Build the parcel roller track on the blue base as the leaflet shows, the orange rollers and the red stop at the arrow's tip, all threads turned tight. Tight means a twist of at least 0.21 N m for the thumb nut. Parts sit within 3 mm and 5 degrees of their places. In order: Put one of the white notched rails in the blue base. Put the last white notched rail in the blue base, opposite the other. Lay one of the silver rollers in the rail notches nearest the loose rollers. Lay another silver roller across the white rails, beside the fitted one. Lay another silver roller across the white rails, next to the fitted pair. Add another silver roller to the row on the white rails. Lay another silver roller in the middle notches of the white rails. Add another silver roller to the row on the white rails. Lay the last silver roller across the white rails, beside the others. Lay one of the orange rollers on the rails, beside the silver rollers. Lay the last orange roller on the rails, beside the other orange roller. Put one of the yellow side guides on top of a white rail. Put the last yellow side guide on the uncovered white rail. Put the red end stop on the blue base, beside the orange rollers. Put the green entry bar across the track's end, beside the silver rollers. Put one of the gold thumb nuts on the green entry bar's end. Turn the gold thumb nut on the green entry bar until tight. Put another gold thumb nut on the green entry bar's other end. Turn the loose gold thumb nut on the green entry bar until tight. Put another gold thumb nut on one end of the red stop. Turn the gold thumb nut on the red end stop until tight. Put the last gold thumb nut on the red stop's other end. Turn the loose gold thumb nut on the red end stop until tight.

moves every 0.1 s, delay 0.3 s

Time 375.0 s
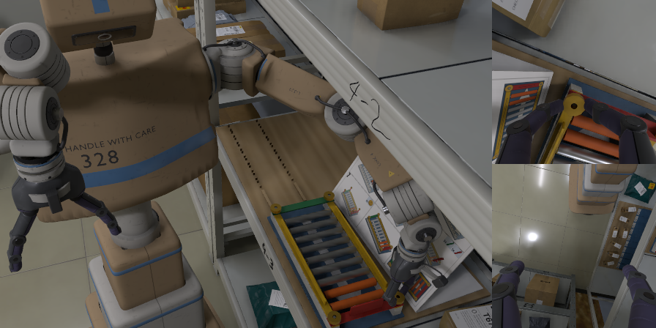C540 R438648378500600500587500549126t500426646i500574647e388583402 L589744428500600500427500432023t500520645i500481646e555649467

L497497502500490500500t500500499i500501500
L497497502500476500500t500502500i500498500e495510495
L498498501500457499500t500502500
L498498501500444500500
L497498502500439500500
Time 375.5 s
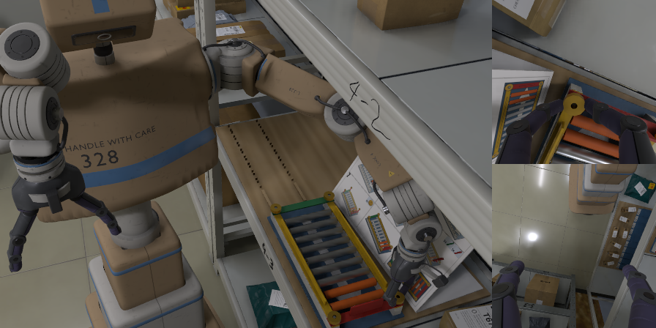C540 R438648378500600500587500549126t500426646i500574647e388583402 L589744428500600500434500425025t500522645i500480646e555650466

L497498502500438500500
L497498502500438500500t500499500
L496498502500438500500
L496498502501439500500
L497497502501440500500e495503496
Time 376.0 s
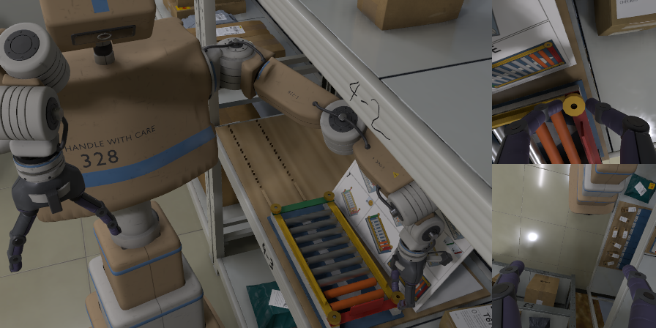C540 R438648378500600500587500549126t500426646i500574647e388583402 L590744428500600500531500405028t500523646i500478646e550656462

L497497503500439499500e498501498
L497497502500452499500i500500499
L497498502500476500500i500501500
Li500501500
L497498503
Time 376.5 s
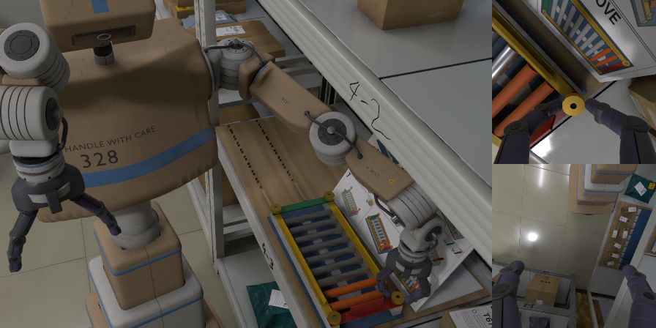C540 R438648378500600500587500549126t500426646i500574647e388583402 L590744428500600500599500485028t500522646i500477646e547658459

hold
hold
L497498503500508500500t500496499i500505499
L497498503500519500500t500486495i500520493
L497497503500537500500t500477490i500533484
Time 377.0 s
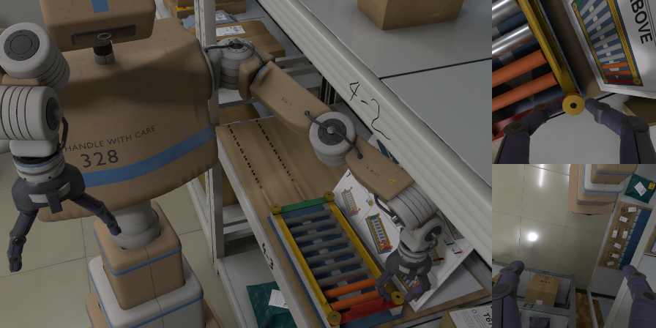C540 R438648378500600500587500549126t500426646i500574647e388583402 L589744428500600500600500496028t500522646i500478646e547658459

L497497502500552499500t500477490i500534483
L497497502499559499500i500532485
L497497502499561500500t500480492i500529487
L498497503500561500500t500482493i500527488
L498497502500561500500t500483493i500525489e499498499
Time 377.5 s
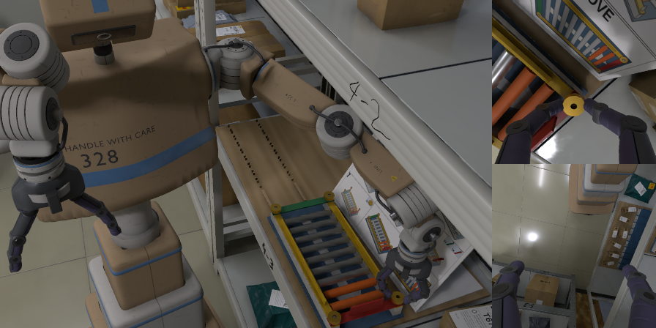C540 R438648378500600500587500549126t500426646i500574647e388583402 L589744428500600501580500440022t500519645i500481645e553653465

L498497502500562500500t500484494i500523491e497502498
L497497502500561500500t500484494i500521491e498502497
L498497502500561500500t500485495i500520492
L498498502500558500500t500486495i500519493
L497497503500536500500i500518493e499499499
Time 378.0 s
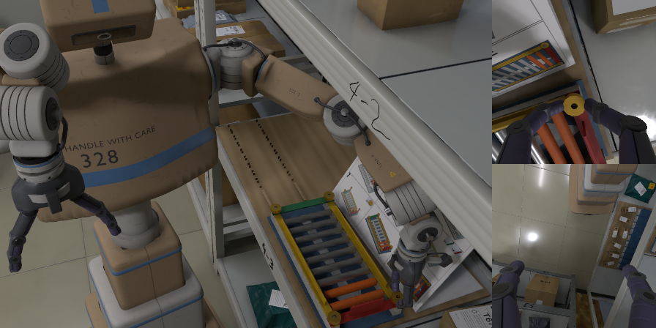C540 R438648378500600500587500549126t500426646i500574647e388583402 L589744428500600500481500402023t500520645i500481646e554650466

L497497503500514500500t500487495i500517493
L498498502t500488496i500517494
Li500516494
hold
L497498502500499499500t500491497i500512496
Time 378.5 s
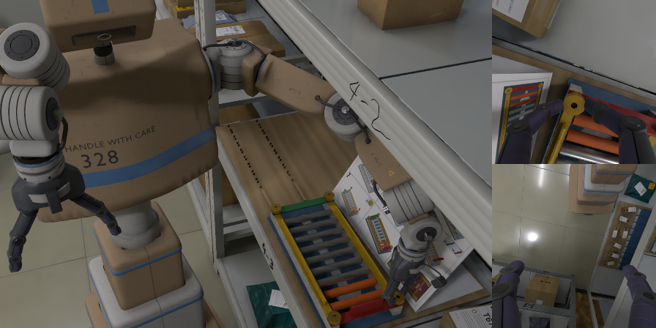C540 R438648378500600500587500549126t500426646i500574647e388583402 L589744428500600500424500435023t500520646i500481646e555649467

L497498502500492499500t500497499i500504499
L498497502500482500500t500501500i500499500
L498498502500464500500t500503500i500498500
L498498501500448500500i500498500
L497498502500440500500
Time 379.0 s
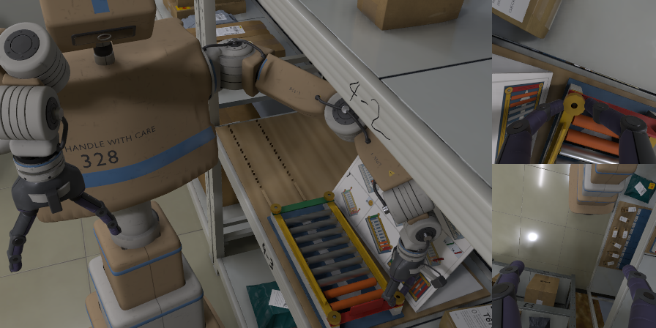C540 R438648378500600500587500549126t500426646i500574647e388583402 L589744428500600500427500432024t500521646i500481646e555649467

L497498502500438500500
L497498502500439500500t500499500
L497498502500439500500i500499500
L496498502500439500500t500501500i500498500
L496498502500440500500t500501500
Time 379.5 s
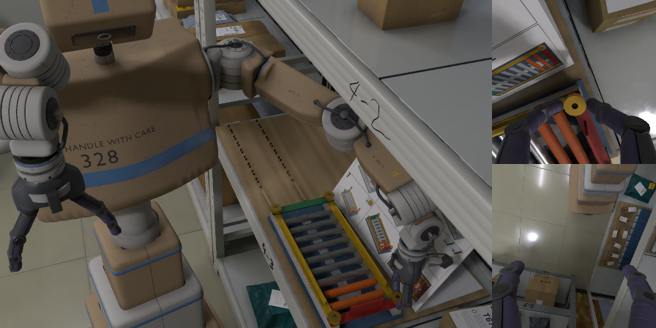C540 R438648378500600500587500549126t500426646i500574647e388583402 L590744428500600500508500400029t500524646i500478646e553654465

L496497502501438500500
L497498503501442500500e499500499
L497498502500463499500
hold
L496498502500498500500
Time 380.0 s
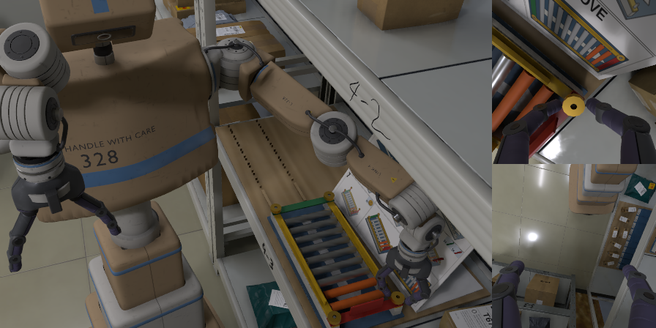C540 R438648378500600500587500549126t500426646i500574647e388583402 L589744428500600500597501474031t500524646i500477646e547658460

L497497503
hold
L497497502500502500500t500496500i500504500
L497498502500508500500t500494499i500508498
L497498502500517500500t500496500i500504500
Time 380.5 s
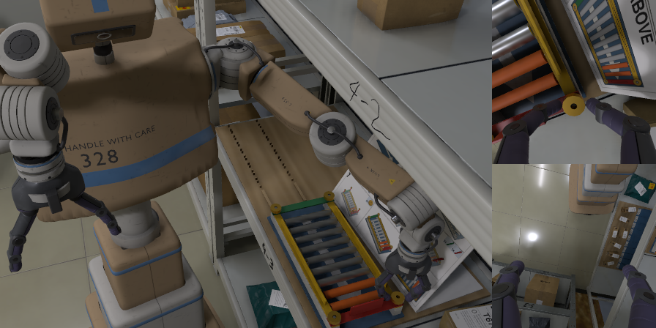C540 R438648378500600500587500549126t500426646i500574647e388583402 L590744428500600500600500496031t500524646i500476646e547658459

L497498502500534499500t500494498i500511497
L497498502499551499500t500486495i500521492
L497498503499560500500t500483492i500527488
L498497502500562500500t500485494i500523490
L497497502500560500500t500484494i500522491
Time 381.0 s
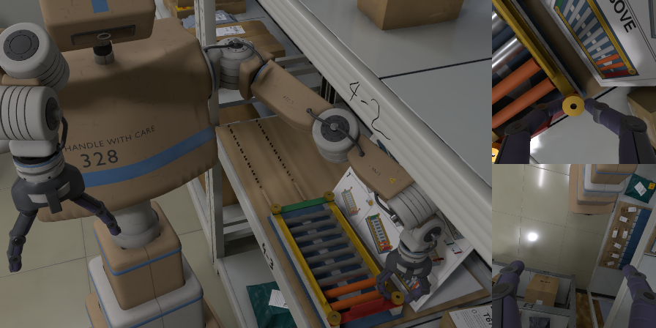C540 R438648378500600500587500549126t500426646i500574647e388583402 L589744428500600501592500461024t500520646i500479646e552655464

L497497502500562500500i500521492e500497500
L498497502500561500500t500485495e498501498
L497498502500561500500i500520493e498501498
L497498502500561500500t500486495i500519493e497502498
L497498502500557500500t500487495i500517493
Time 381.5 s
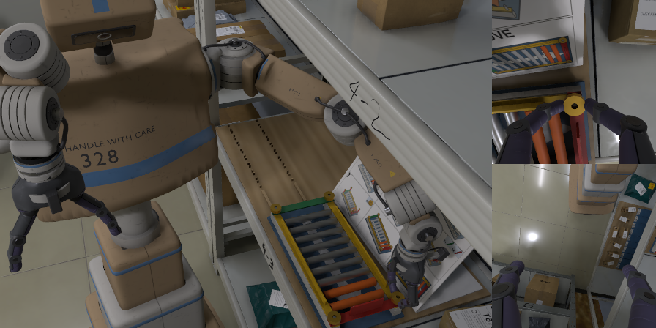C540 R438648378500600500587500549126t500426646i500574647e388583402 L589744428500600500504500400023t500520645i500481646e554651466

L497498503500536500500t500488496i500516494
L497497503500514500500t500489496i500515494
Li500514495
Lt500490496i500513495
L497497502500500500500t500490497
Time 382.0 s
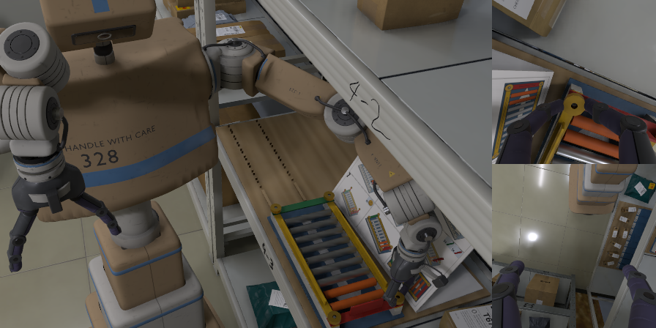C540 R438648378500600500587500549126t500426646i500574647e388583402 L589744428500600500425500434023t500521646i500481646e555649467

hold
hold
hold
L497498502500491500500t500491497i500511496
L497498502500480500500t500496499i500505499
L498498502500463500500t500501500i500499500
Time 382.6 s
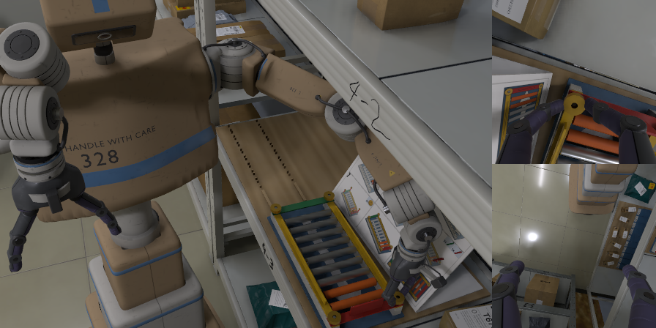C540 R438648378500600500587500549126t500426646i500574647e388583402 L589744428500600500424500435023t500521646i500481646e555649467

L498498502500447500500t500503500i500497500
L498498502500440500500
L498499502500439500500
L497499502501439500500
L496498502501439500500i500499500
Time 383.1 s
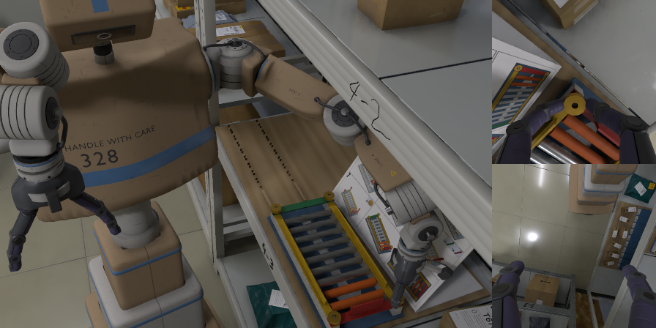C540 R438648378500600500587500549126t500426646i500574647e388583402 L589744428500600499476499403028t500524646i500479646e554653466

L496497502500439499500
L496498502500438499500i500499500
L497498502500440500500
L497498503500443500500
L497498503500464500500i500499500
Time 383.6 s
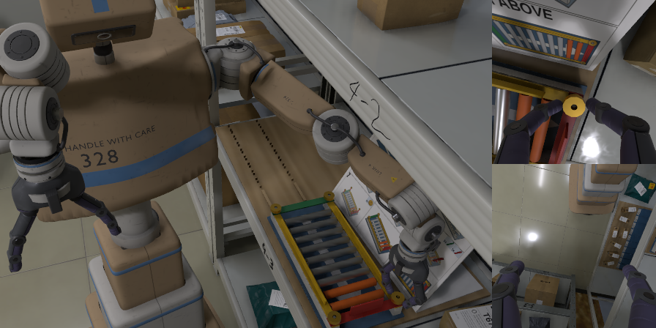C540 R438648378500600500587500549126t500426646i500574647e388583402 L590744428500600500577500436030t500524646i500477646e547658459

L497497502500486500500
L497497502
hold
L497498503500501500500t500496500i500504500
L497497502500507500500
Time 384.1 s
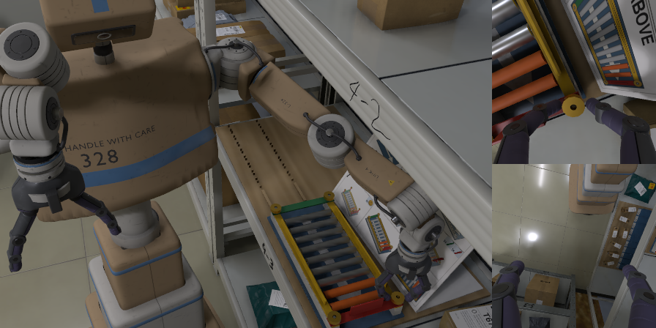C540 R438648378500600500587500549126t500426646i500574647e388583402 L590744428500600500600500497031t500524646i500476646e546659459

L497497502500517499500t500499500i500501500
L497498502500535499500t500495498i500509497
L497498502500552500500t500488495i500519493
L497498502500559500500t500482493i500526489
L497497503500561500500i500524490
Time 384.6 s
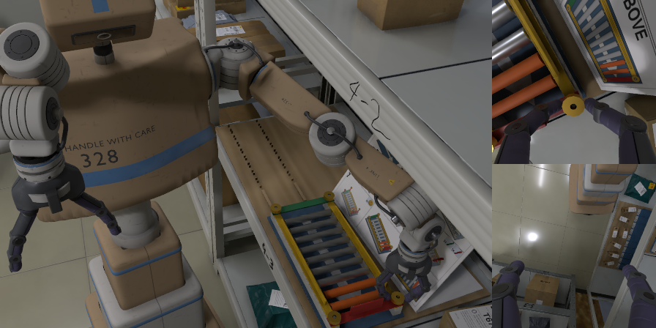C540 R438648378500600500587500549126t500426646i500574647e388583402 L590744428500600500598500479028t500522646i500477647e548658460

L497497503500561500500i500524490
L497497503500561500500i500522491
L497497502500562500500t500485494i500521492e500496501
L497497502500562500500t500485495i500519493e498502498
L497498502500562500500t500486495i500518493e498502498
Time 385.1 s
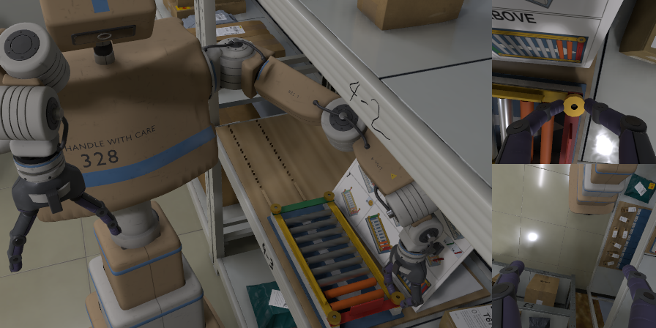C540 R438648378500600500587500549126t500426646i500574647e388583402 L589744428500600500528500404022t500520645i500481645e554651466

L497498502500556500500t500487495i500517493
L497497503500537500500t500488496i500516494
Lt500489496i500515494
Li500515495
Li500514495
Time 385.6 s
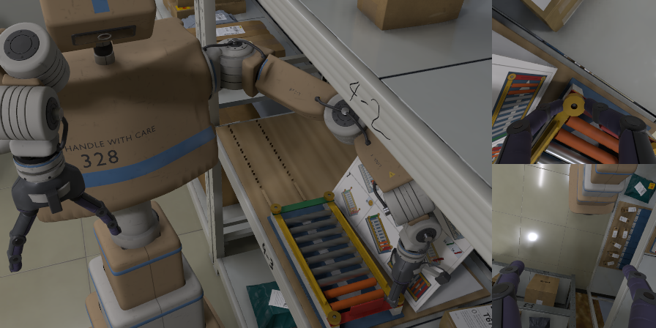C540 R438648378500600500587500549126t500426646i500574647e388583402 L589744428501600500430500429022t500520645i500481646e555649467

L497498502500500500500
hold
hold
hold
L498497502500492500500t500491497i500512496
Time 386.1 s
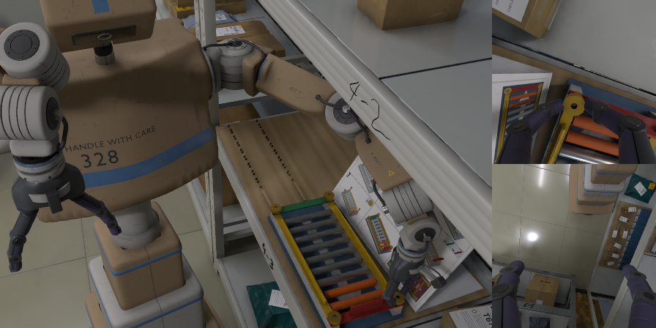C540 R438648378500600500587500549126t500426646i500574647e388583402 L589744428500600500425500434023t500520645i500481646e555648467

L497497502500482500500t500496499i500505499e496510494
L497498502500464500500t500501500i500499500
L497498502500447500500t500503500i500497500
L497498502500439500500
L498498502500439500500
L498498502500438500500
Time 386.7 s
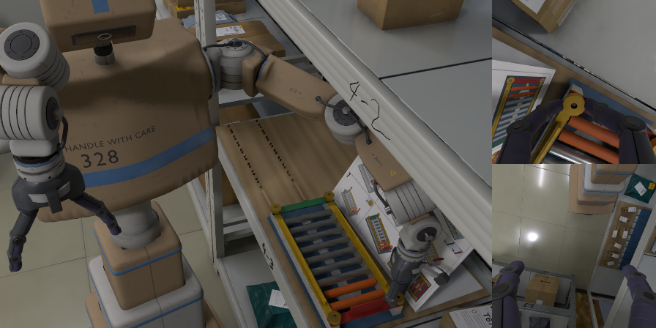C540 R438648378500600500587500549126t500426646i500574647e388583402 L589744428500600500454500411026t500522646i500479646e554652466

L496498502500439500500
L496498503501439500500i500499500
L496497503501440500500
L497497502500440500500t500501500
L497498502500442500500e500500500
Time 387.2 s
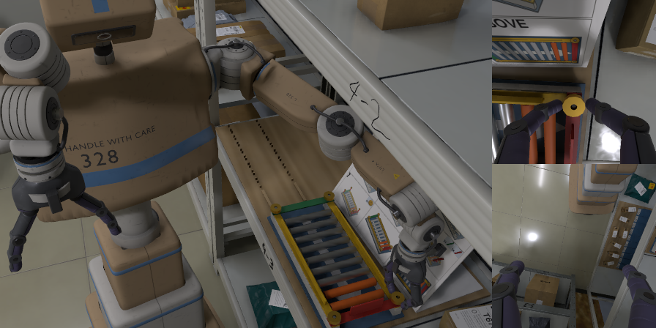C540 R438648378500600500587500549126t500426646i500574647e388583402 L589744428500600500561500421030t500523646i500477646e548658461

L497498502500464500500
L497497503500485499500
hold
L496498503500500500500
L496498502
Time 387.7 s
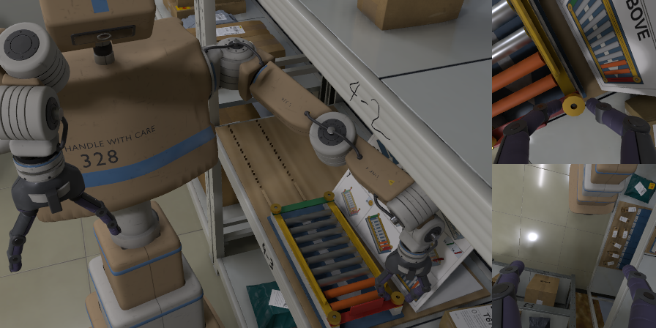C540 R438648378500600500587500549126t500426646i500574647e388583402 L589744428500600500600500496031t500524646i500477646e547658459

hold
hold
hold
hold
L497498502500507500500t500498500i500503500
